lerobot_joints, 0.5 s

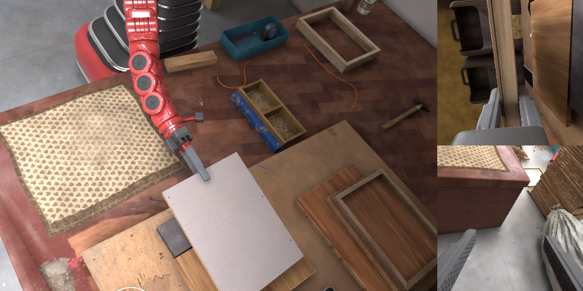R joints 28 -7 -7 34 45 -34 87, 454 -46 192, 49 68 -55, 87 -40 28, 80. L joints 59 13 4 6 -111 -9 36, 279 864 206, -3 98 -17, 0 -17 -98, 18. Torso joints 478. Camera 623 1158 1042, -43 -36 -83, -81 55 19
{"right_j1.pos": 27.6, "right_j2.pos": -7.2, "right_j3.pos": -7.0, "right_j4.pos": 33.5, "right_j5.pos": 45.2, "right_j6.pos": -34.5, "right_j7.pos": 87.1, "right_grip.pos": 100, "left_j1.pos": 58.6, "left_j2.pos": 13.3, "left_j3.pos": 4.3, "left_j4.pos": 6.2, "left_j5.pos": -111.3, "left_j6.pos": -9.1, "left_j7.pos": 36.0, "left_grip.pos": 23, "t1.pos": 477.7}

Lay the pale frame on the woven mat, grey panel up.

{"right_j1.pos": 27.8, "right_j2.pos": -7.1, "right_j3.pos": -6.7, "right_j4.pos": 33.2, "right_j5.pos": 45.5, "right_j6.pos": -34.2, "right_j7.pos": 86.3, "right_grip.pos": 100, "left_j1.pos": 59.6, "left_j2.pos": 13.5, "left_j3.pos": 3.6, "left_j4.pos": 5.5, "left_j5.pos": -117.2, "left_j6.pos": -9.8, "left_j7.pos": 41.1, "left_grip.pos": 0, "t1.pos": 489.9}
